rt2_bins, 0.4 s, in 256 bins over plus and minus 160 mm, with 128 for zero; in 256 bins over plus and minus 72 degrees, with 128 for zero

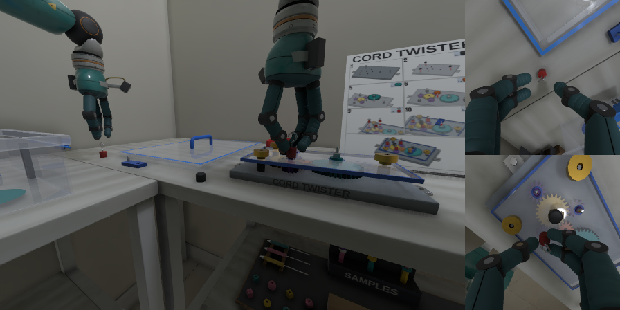R 448 87 62, 3 -3 -100, 81 -59 4, 10, tips 0 -14 144, 12 14 145, -12 14 145. L 390 554 67, 0 0 -100, -62 -78 0, 30, tips 0 24 146, 12 -23 147, -12 -23 147. Base. Head 28 12. Camera 168 44 98, 86 46 -21, 47 -88 0

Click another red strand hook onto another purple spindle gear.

0 128 128 123 128 128 128 224 128 127 129 128 129 129 128 129 128 128 128 128 128 128 128 194 128 128 128 128 128 128 128 128 128 128 128 128 128 128
